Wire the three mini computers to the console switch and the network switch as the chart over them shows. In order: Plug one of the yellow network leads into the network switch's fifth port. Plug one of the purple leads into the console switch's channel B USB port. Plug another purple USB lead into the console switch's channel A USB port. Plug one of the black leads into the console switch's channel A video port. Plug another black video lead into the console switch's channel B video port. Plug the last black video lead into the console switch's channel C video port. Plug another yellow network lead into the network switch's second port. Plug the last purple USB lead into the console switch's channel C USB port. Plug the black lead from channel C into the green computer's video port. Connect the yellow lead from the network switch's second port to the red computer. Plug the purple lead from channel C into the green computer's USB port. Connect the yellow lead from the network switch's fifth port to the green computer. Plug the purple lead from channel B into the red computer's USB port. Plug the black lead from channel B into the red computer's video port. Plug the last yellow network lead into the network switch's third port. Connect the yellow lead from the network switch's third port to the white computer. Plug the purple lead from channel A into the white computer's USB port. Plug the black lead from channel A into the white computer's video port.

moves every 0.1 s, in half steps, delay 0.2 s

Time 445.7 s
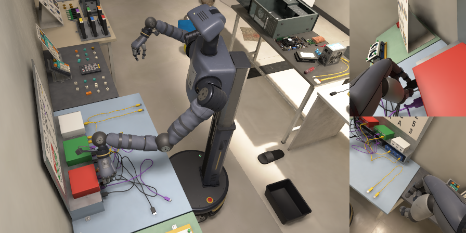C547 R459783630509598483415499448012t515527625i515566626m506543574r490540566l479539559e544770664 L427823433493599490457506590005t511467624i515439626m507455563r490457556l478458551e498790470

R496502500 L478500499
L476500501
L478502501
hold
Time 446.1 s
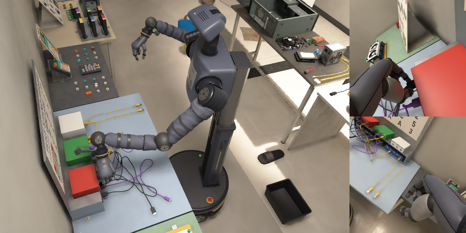C547 R460783630509598483415498447012t515527625i515566626m506543574r490540566l479539559e544770664 L425822433493599490457506590004t511466624i515438627m507455563r490457556l478458551e497789470

hold
hold
L490500500500500502500t508476490i506530487
L496500500500500500500t503492498i502511497
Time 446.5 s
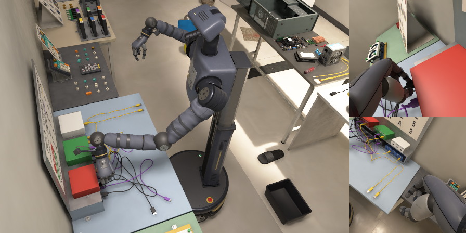C547 R460783630509598483415498447012t515527625i515566626m506543574r490540566l479539559e544770664 L425823433493599490457506590004t511465624i515438627m507455563r490457556l478458551e496788470

L498500500500500500500t500501500i500499500
Lt500502500i500498500
L500500500t500503500i500498500
Lt500504500i500497499
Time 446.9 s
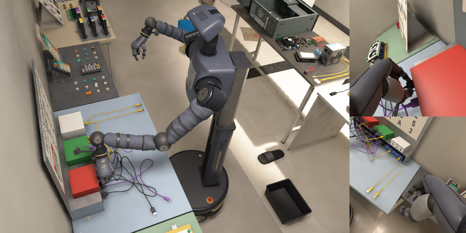C547 R459784630509598483415499448012t515527625i515566626m506543574r490540566l479539559e544770664 L425822433493599490456506590007t510467624i515435627m507455563r490457556l478458551e497789470

L504494502t502508500i500494498m500501505r500502503l500501504
L508486504500502500500t503506500i500496498m500501504r500503504l500501503
L518478507500508500500t504504500i500498499m500501507r500502506l501502506
L530472509500518500500i500501500m499501507l501500503
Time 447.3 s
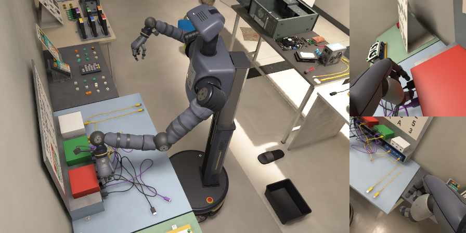C547 R459784630509598483415499448012t515527625i515566626m506543574r490540566l479539559e544770664 L426821433493599490457506590016t512474624i515430625m507456566r490459558l478459553e498790470

L543470512500532500500m499500506r500500502l500500503
L551472516500542500500m500500502r500500502l500500502
L553470512500552500500m500500502r500500502
L552468506500558500500i500501500r500500502e584528452
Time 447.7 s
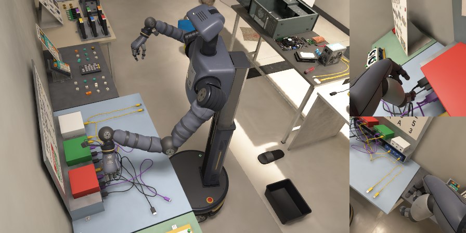C547 R459784630509598483415499448012t515527625i515566626m506543574r490540566l479539559e544770664 L434815436490599492477506597016t515475624i515430625m506457573r490460563l478460557e509797467

L550468500502560502500r500500502l501500501
R500498498 L546470494504562502500r500500502
L544468492502562502500
L544468492502560502500l500501501
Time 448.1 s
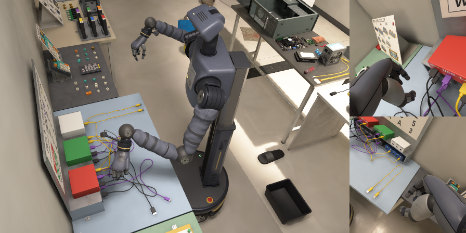C547 R459784630509598483415499448012t515527625i515566626m506543574r490540566l479539559e544770664 L444809436487599497516505599016t515475624i515430625m506457574r490460565l479460559e523801460

L544468492504560502500e578488445
L544468492504562502500e576480443
L544468492504562502500
L544470494504562500500
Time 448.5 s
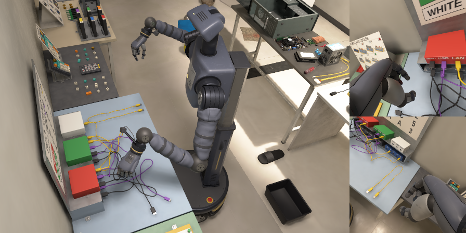C547 R459784630509598483415499448012t515527625i515566626m506543574r490540566l479539559e544770664 L454801435487599506563504577016t515475624i515430625m506457574r490460566l479461560e544799445

L544468494504562500500
L544468494504560500500
L542468494504560500500
L542470494506562498500
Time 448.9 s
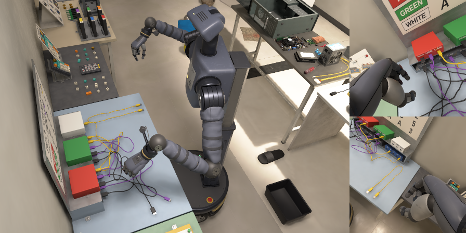C547 R459784630509598483415499448012t515527625i515566626m506543574r490540566l479539559e544770664 L464794434491599513591503541016t515475624i515430625m506457574r490460566l479461560e557793435

L542470494506562498500
L542470494504560498500
L538472494504554498500
L530476497504546498500e495482478
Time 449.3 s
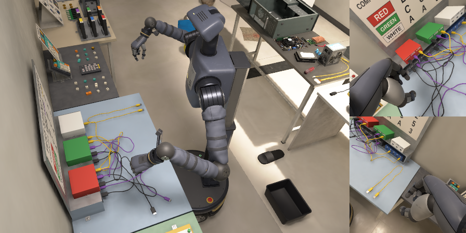C547 R459784630509598483415499448012t515527625i515566626m506543574r490540566l479539559e544770664 L472788433498598518600501502016t515475624i515430625m506457574r490460566l479461560e562787429

L524482497502536498500
L518486497502526498500
L510494500502516498500
hold
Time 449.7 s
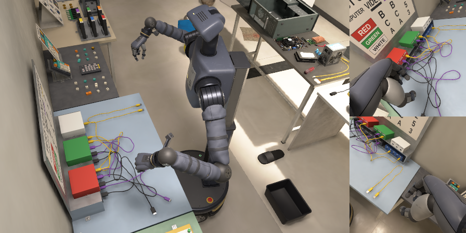C547 R459784630509598483415499448012t515527625i515566626m506543574r490540566l479539559e544770664 L479783432506598518595500469016t515475624i515430625m506457574r490460566l479461560e562782424

L500500500500500500500
hold
hold
B500500504
B500500511
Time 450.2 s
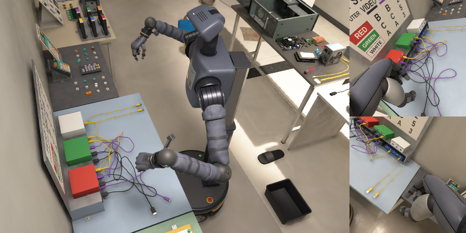C547 R459784630509598483415499448012t515527625i515566626m506543574r490540566l479539559e544770664 L480783432506598519594500466016t515475624i515430625m506457574r490460566l479461560e562782423

B500500520
R500500498 B500500529
L502500498 B500500537
B500500544
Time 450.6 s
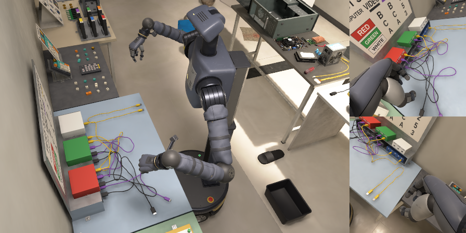C547 R455784626510598483417499444012t515527625i515566626m506543574r490540566l479539559e541770664 L484783429506598519596500470016t515475624i515430625m506457574r490460566l479461560e565782423

B500500551
R498500498 B500500557
L502500500 B500500563
B500500568
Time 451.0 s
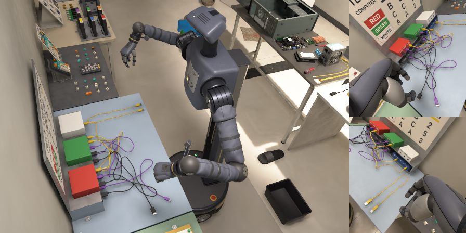C547 R445784610512598485426499433012t515527625i515566626m506543574r490540566l479539559e525770660 L501783419503598519599500484016t515475624i515430625m506457574r490460566l479461560e580782425

B500500573
B500500576
B500500579
B500500581
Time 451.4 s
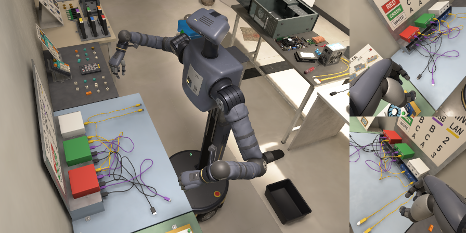C547 R432784584515598488441499419012t515527625i515566626m506543574r490540566l479539559e501770651 L528783409499598520600500505016t515475624i515430625m506457574r490460566l479461560e603782432

L502500500 B500500583
B500500584
B500500583
B500500582
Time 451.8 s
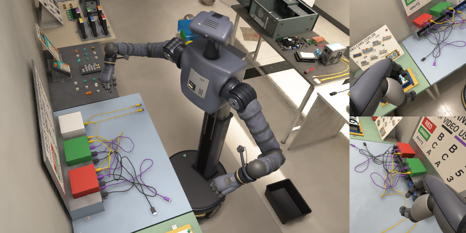C547 R425784547518598492466499406012t515527625i515566626m506543574r490540566l479539559e471770627 L565783406493598519595500532016t515475624i515430625m506457574r490460566l479461560e634782450

B500500580
B500500577
B500500572
B500500568
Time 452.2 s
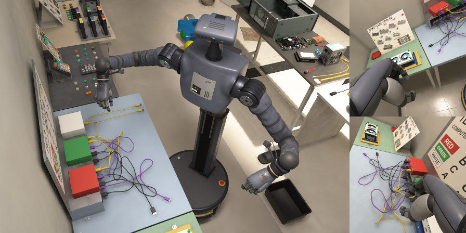C547 R427784518519598496487499401012t515527625i515566626m506543574r490540566l479539559e456770610 L594783410490598517586500552016t515475624i515430625m506457574r490460566l479461560e650782465

B500500563
L498500498 B500500557
B500500551
B500500544
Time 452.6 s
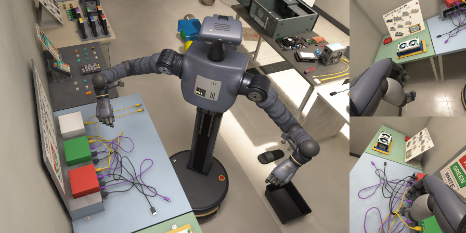C547 R435784490519598501509499400012t515527625i515566626m506543574r490540566l479539559e442770582 L622783420486598514572500569016t515475624i515430625m506457574r490460566l479461560e666782489

R500500502 B500500536
B500500528
R498500502 B500500520
L498500500 B500500512
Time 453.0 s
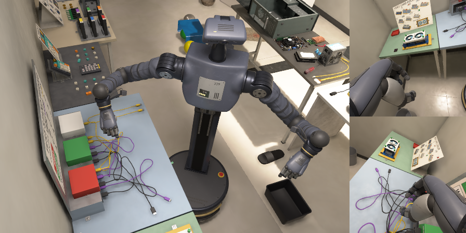C547 R442784476519598503520499402012t515527625i515566626m506543574r490540566l479539559e439770568 L635783428485598512564500577016t515475624i515430625m506457574r490460566l479461560e671782502

R498500502
hold
L498498500
hold
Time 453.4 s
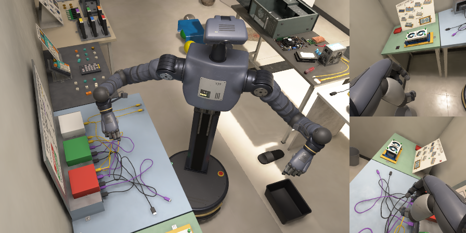C547 R443784474519598503522499402012t515527625i515566626m506543574r490540566l479539559e438770566 L637783429484598512562500578016t515475624i515430625m506457574r490460566l479461560e672782504

L500500500
hold
hold
R501508518t500499500i500501500
R504518540500498502500
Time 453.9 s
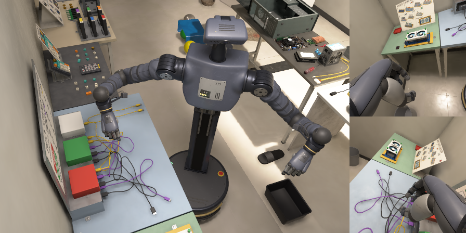C547 R443784474519598503522499402012t515527625i515566626m506543574r490540566l479539559e438770566 L637783429484598512562500578016t515475624i515430625m506457574r490460566l479461560e672782504

R507528560
R507532574500498502500
R508542590500496502500
R508548602500496504500
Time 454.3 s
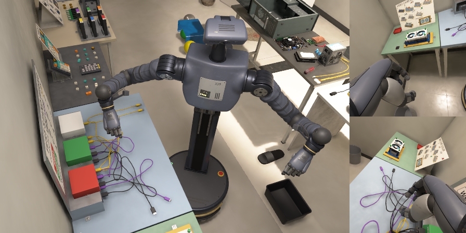C547 R444789486518598503523499403014t515526625i515567626m506543574r490540566l479539559e448776575 L637783429484598512562500578016t515475624i515430625m506457574r490460566l479461560e672782504

R511550608500496504500
R511550610500494504500
R511552610
R509552608500496504500
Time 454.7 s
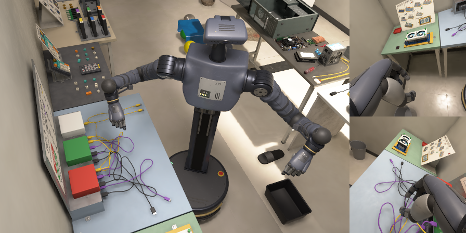C547 R446798505515599502525499403014t515526625i515567626m506543574r490540566l479539559e465780587 L637783429484598512562500578016t515475624i515430625m506457574r490460566l479461560e672782504

R509552608500496504500
R509552608500496504500
R509550608500494504500
R509550608
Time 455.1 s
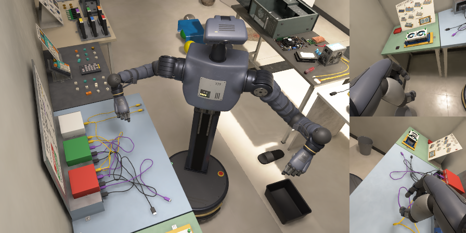C547 R449811532512599502529499404014t515526625i515567626m506543574r490540566l479539559e493777601 L637783429484598512562500578016t515475624i515430625m506457574r490460566l479461560e672782504

R509552610500496502500
R511552610500496504500
R511550608500494504500
R508550606500494504500
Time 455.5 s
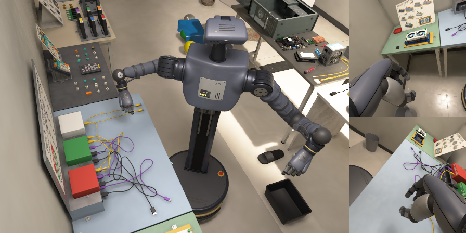C547 R451822556510600502531499405014t515526625i515567626m506543574r490540566l479539559e507771605 L637783429484598512562500578016t515475624i515430625m506457574r490460566l479461560e672782504

R508554596
R507558582502498502500
R504562556502498502500
R501560530500498502500
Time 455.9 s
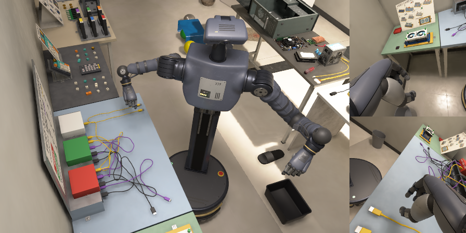C547 R453834577508600502534499406014t515526625i515567626m506543574r490540566l479539559e512769606 L637783429484598512562500578016t515475624i515430625m506457574r490460566l479461560e672782504

R501548512
R500534502
R498518500
hold
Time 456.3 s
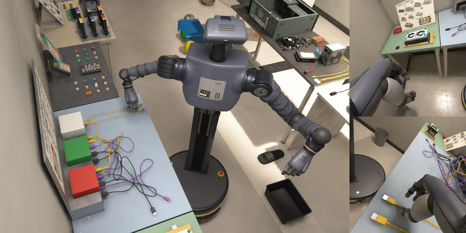C547 R453845581507600502535499406014t515526625i515567626m506543574r490540566l479539559e511772604 L637783429484598512562500578016t515475624i515430625m506457574r490460566l479461560e672782504

hold
hold
R508502504502500500500
R516506507
R522510507
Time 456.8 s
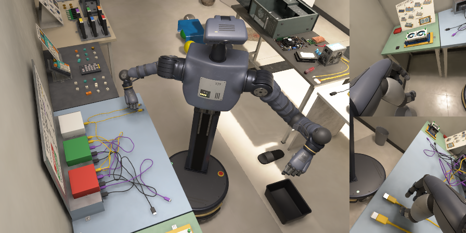C547 R453845581507600502535499406014t515526625i515567626m506543574r490540566l479539559e511772604 L637783429484598512562500578016t515475624i515430625m506457574r490460566l479461560e672782504

R522512507
R516516507
R508520506
R504520502
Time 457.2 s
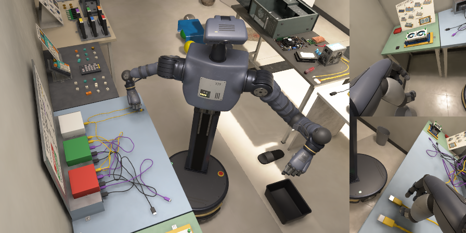C547 R458848583507600503535500406014t515526625i515567626m506543574r490540566l479539559e514772604 L637783429484598512562500578016t515475624i515430625m506457574r490460566l479461560e672782504

R500516500
R500514500
R500512500
hold
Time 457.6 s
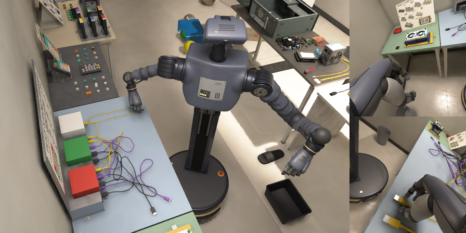C547 R458852583507600503535500406014t515526625i515567626m506543574r490540566l479539559e514774603 L637783429484598512562500578016t515475624i515430625m506457574r490460566l479461560e672782504

hold
Ri500501500
hold
Rt500505500i500495500
hold
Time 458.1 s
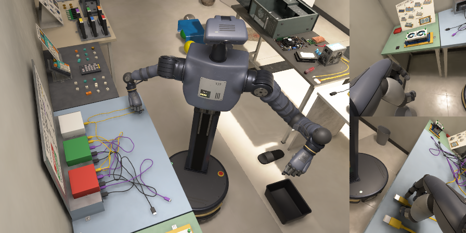C547 R458852583507600502535500406014t515526625i515567625m506543574r490540566l479539559e514774603 L637783429484598512562500578016t515475624i515430625m506457574r490460566l479461560e672782504

Rt500506500i500494500
R498506502502500502500t500505500i501493500
Rt500505500i501492500
Rt500505500i501491499
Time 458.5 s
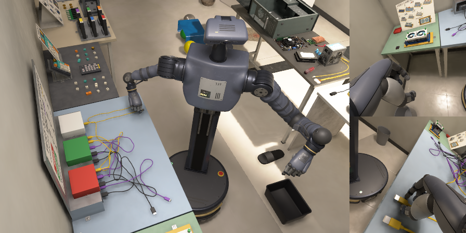C547 R459852583507600502535500406006t515532625i515564626m506543574r490540566l479539559e514774603 L637783429484598512562500578016t515475624i515430625m506457574r490460566l479461560e672782504

Rt500505500i501489499
Rt500502499i501493498
Rt501514495i503482493m500500499r500500499l500501499
Rt503526488i506471486m500500497r500500497l501500497
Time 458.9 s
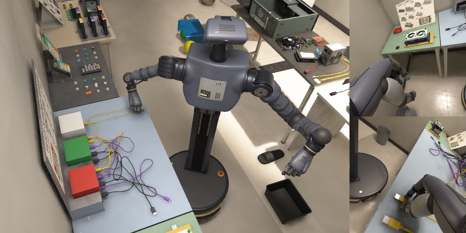C547 R459852583506600503535500406002t515535625i515561628m506543574r490540566l479539559e514774603 L637783429484598512562500578016t515475624i515430625m506457574r490460566l479461560e672782504

Rt504534483i507464480
R500502502i507465481m500500497r500500497l501500497
R500494502i507464481m500500497r500500497l501500497
R500484502i507464481m500500497
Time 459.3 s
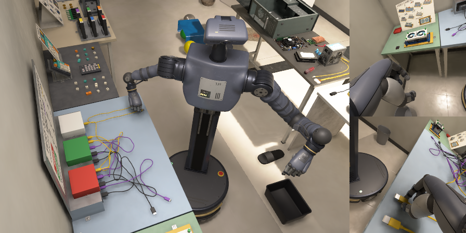C547 R458852583506600503535501406000t515537624i516559627m506543571r490540563l479539556e514774603 L637783429484598512562500578016t515475624i515430625m506457574r490460566l479461560e672782504

R500476500m500500497r500500497l500500498
R502472500e503482512
R502470500m500500497r500501497l500501498e499472518
R500480500e497478514
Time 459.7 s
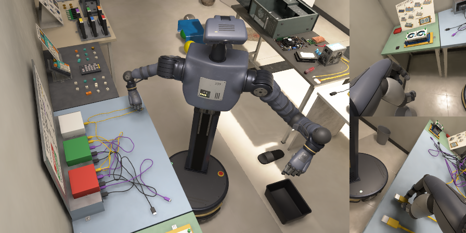C547 R459847583506600503535501406000t515537624i516559627m507544568r490540559l479539554e515771604 L637783429484598512562500578016t515475624i515430625m506457574r490460566l479461560e672782504

hold
Rm500501497r500501499l500501499
hold
R500496498t504529486i506466483
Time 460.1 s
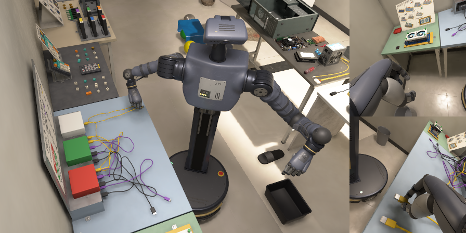C547 R459845583506600503535501406000t515537624i516559627m507544565r490541557l479540552e515768606 L637783429484598512562500578016t515475624i515430625m506457574r490460566l479461560e672782504

R498482498500504498500t504526489i506470486m500501499r499501499l500501499
R494468494500512498500t503523491i505473488e502482510
R483472487500524498500t503521492i504475489r499501499e502486508
R475484479500536496500t502519493i504477491r500502499e500492504
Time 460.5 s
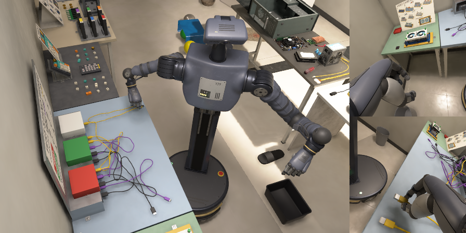C547 R458841582507600503531501405001t515537624i515559627m507545563r490542556l478542551e516766607 L637783429484598512562500578016t515475624i515430625m506457574r490460566l479461560e672782504

R467492471500550494500i504478491e498494504
R463496466500558494500t502518494i501479492e500492504
R460496464500562494500t505517494e504496502
R458496464500564494500t507517494e502490504
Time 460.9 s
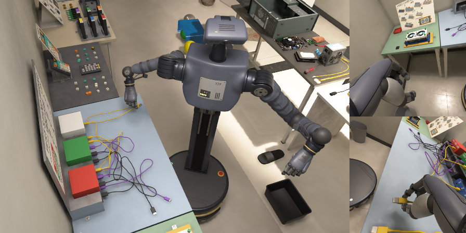C547 R452839577511599501503500400000t513537624i522558627m507545563r490543556l478542551e515765608 L637783429484598512562500578016t515475624i515430625m506457574r490460566l479461560e672782504

R458496464498564494500t507517494i503481493e504492504
R458496464498564494500e504490504
R460498464496566494500t502517494i503482493e504494502
R460498464496566496500e506498500
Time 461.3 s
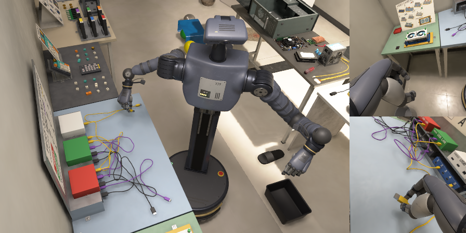C547 R442838568516598492451501413002t517535625i516559626m507545563r490543556l478542551e516763609 L637783429484598512562500578016t515475624i515430625m506457574r490460566l479461560e672782504

R460500464496564496500e504504498
R460500464496564496500e500506498
R460500462494566498500e500514492
R460500462494566498500e505532482
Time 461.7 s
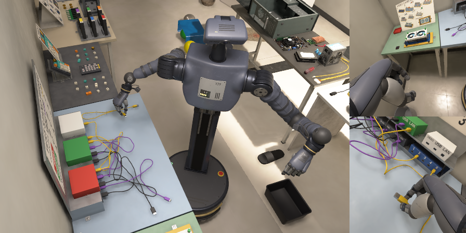C547 R434838560513598482416502445002t517535625i516558626m507545563r490543556l478542551e516763609 L637783429484598512562500578016t515475624i515430625m506457574r490460566l479461560e672782504

R462502462494564498500e512558463
R462504462494564498500e516576447
R462504464494566500500e513582435
R460504464494568500500t500517494e505580430
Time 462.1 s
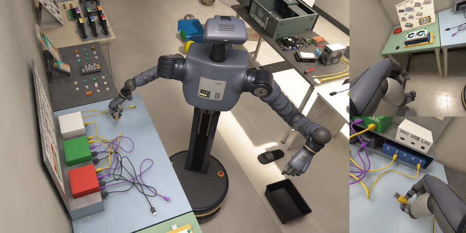C547 R425838552504596473401501490002t517535625i516558626m507545563r490543556l478542551e517774602 L637783429484598512562500578016t515475624i515430625m506457574r490460566l479461560e672782504

R462504464494568500500e493574428
R462504464494566502500e479568431
R463508466496562502500e467560435
R463508468498556502500e457550440
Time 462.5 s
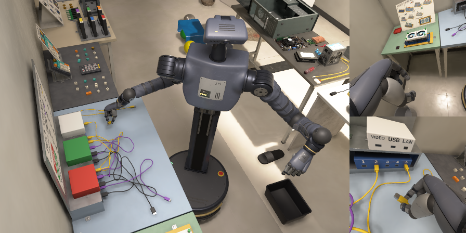C547 R417839544491595470406501533002t517535624i516559626m507545563r490543556l478542551e517786591 L637783429484598512562500578016t515475624i515430625m506457574r490460566l479461560e672782504

R467510473498548500500e454538448
R469512481500540500500e454528460
R476512489502528500500e461520472
R484508493500518500500e471512483
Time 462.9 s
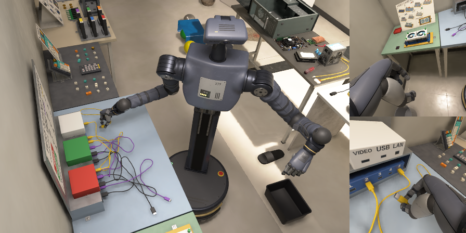C547 R408841538477594475428501569002t516535624i516559626m507545563r490543556l478542551e506798576 L637783429484598512562500578016t515475624i515430625m506457574r490460566l479461560e672782504

R492504496500510500500e484504493
hold
hold
hold
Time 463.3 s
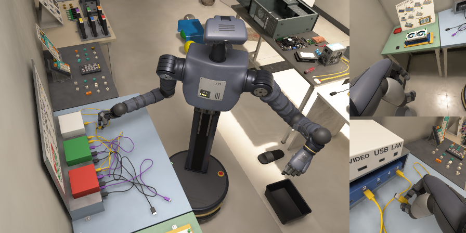C547 R406842537475594477434501575002t516535624i516559626m507545563r490543556l478542551e502799574 L637783429484598512562500578016t515475624i515430625m506457574r490460566l479461560e672782504

R490504490502512502500e479508487
R481508481506526504500e459512472
R473512473508534504500e440514460
R469514471508538504500e430510457
R467510473508532504500t500517494e438510453
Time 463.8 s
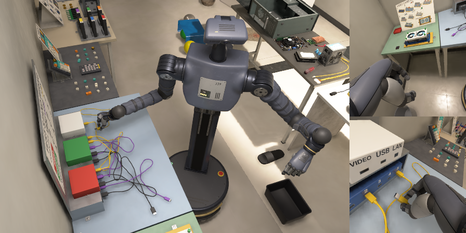C547 R404843535471594481441498581002t516535624i516559626m507545563r490543556l478542551e498801571 L637783429484598512562500578016t515475624i515430625m506457574r490460566l479461560e672782504

R467506477506520504500
R473504485502510502500
R482502491500504500500
R490500496
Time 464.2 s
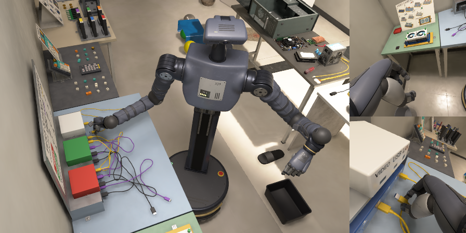C547 R395845530466594494461492592002t515536624i516559626m507545563r490543556l478542551e484803560 L637783429484598512562500578016t515475624i515430625m506457574r490460566l479461560e672782504

hold
hold
R500500504
R498500506
